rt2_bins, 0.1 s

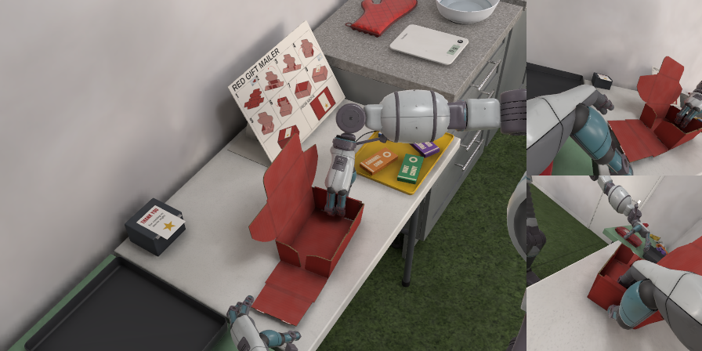R 628 -111 34, -1 6 -100, -17 98 6, 3, tips 22 49 151, 31 73 153, 7 72 154. L 572 312 64, 8 -81 -58, -98 2 -17, 119, tips 22 11 153, 30 -128 154, 6 -129 154. Base. Camera 22 942 1338, 46 -55 -69, -81 -58 -8

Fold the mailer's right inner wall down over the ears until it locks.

0 126 127 128 141 130 126 255 128 128 128 128 128 128 128 128 128 130 128 127 128 128 126 38 128 126 128 128 131 128 128 131 128 128 128 128
